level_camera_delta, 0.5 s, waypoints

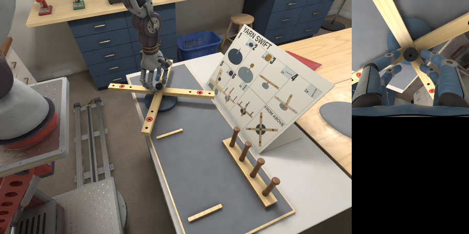R -105 509 640, 0 100 0, -58 0 -81, 42, tips 19 -29 147, 18 29 147, -18 29 146, -18 -29 146. Base. Camera 608, -3 75 66, 100 4 0

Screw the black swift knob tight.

R498500486500404500499t500500500i500500500m500500500r500500500 B500500500
